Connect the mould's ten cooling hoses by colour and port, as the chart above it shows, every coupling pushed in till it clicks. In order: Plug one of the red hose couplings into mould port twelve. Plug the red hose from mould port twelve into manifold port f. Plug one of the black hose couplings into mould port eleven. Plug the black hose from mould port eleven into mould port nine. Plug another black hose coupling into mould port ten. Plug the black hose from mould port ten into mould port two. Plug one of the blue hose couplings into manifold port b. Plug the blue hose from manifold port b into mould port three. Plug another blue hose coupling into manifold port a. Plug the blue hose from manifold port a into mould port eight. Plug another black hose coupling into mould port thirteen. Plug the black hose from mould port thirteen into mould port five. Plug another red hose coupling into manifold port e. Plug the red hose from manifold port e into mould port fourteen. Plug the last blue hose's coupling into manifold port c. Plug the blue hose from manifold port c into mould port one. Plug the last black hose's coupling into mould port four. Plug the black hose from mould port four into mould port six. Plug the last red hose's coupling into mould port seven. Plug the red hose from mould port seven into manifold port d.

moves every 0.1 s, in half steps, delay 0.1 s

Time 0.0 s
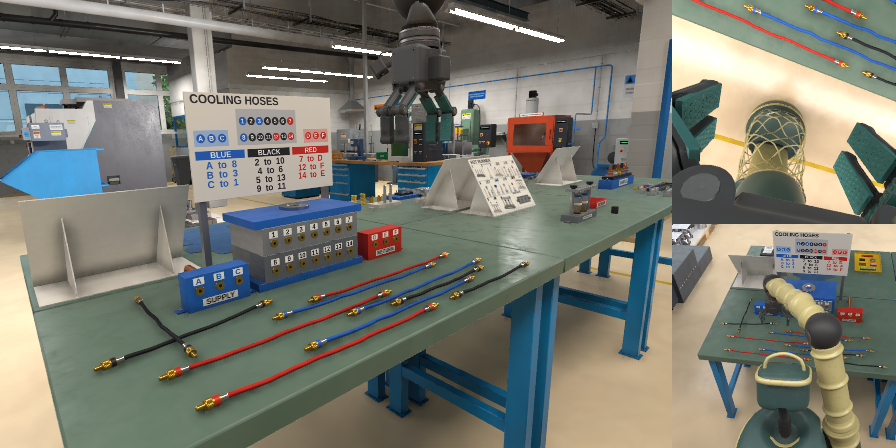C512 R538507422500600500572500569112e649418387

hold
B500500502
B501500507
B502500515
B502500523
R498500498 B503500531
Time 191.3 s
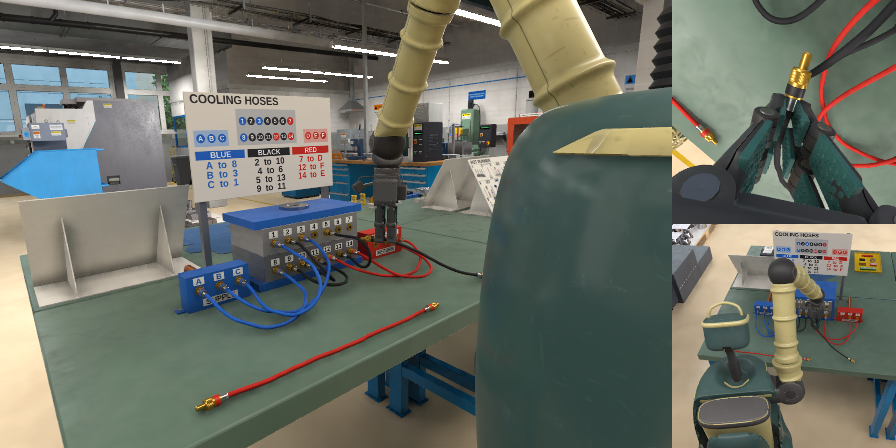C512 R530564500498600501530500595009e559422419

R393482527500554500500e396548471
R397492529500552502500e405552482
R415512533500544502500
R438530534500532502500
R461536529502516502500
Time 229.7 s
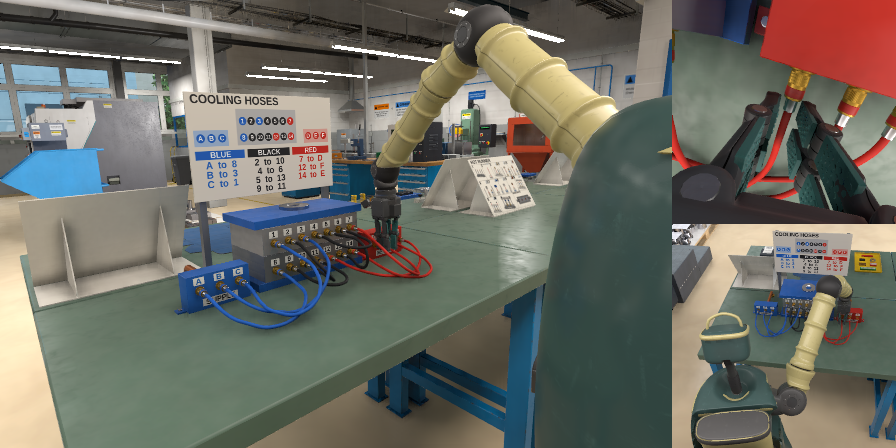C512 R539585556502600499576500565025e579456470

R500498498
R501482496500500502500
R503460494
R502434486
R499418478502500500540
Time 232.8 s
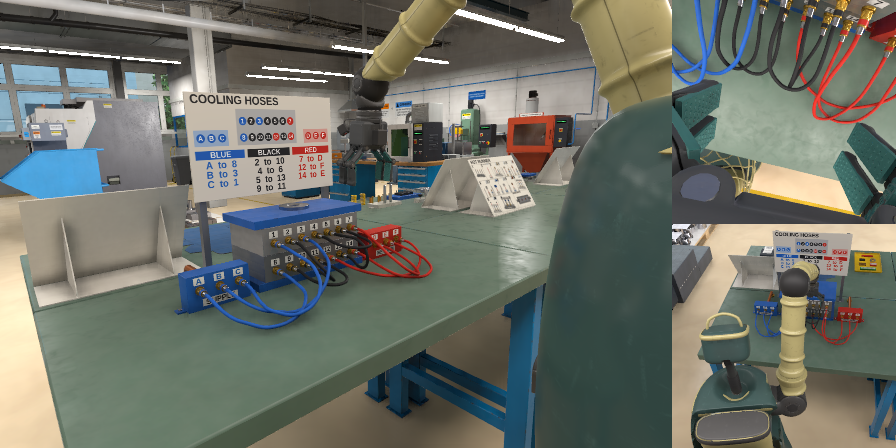C512 R520531501494600507576500565112e588417412

done
